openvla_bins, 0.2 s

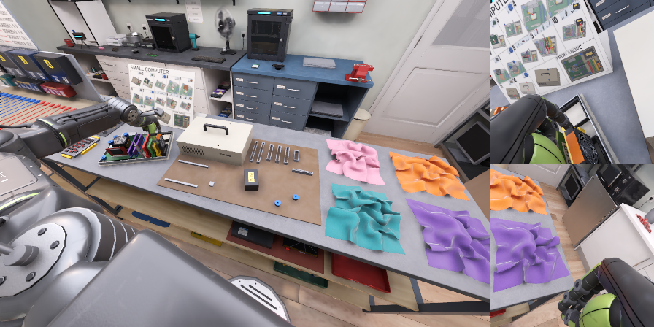R 568 244 254, 0 67 74, 89 -34 31, 0, tips 14 43 123, 24 50 125, 6 51 126, -10 41 60, -21 40 55. L -397 -121 746, 0 67 74, 14 74 -66, 35, tips 15 -13 124, 14 -79 125, 6 -45 63, -11 -43 56, -22 -42 51. Base. Head 28 48. Camera 572, 0 -67 -74

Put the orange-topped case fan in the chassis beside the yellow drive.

128 128 128 128 128 128 0 128 128 128 128 128 128 128 128 128 128 128 128 128 128 128 129 128 128 128 128 128 52 128 128 128 128 128 128 128 128 128 128 128 128 128 128 128 128 128 128 128 128
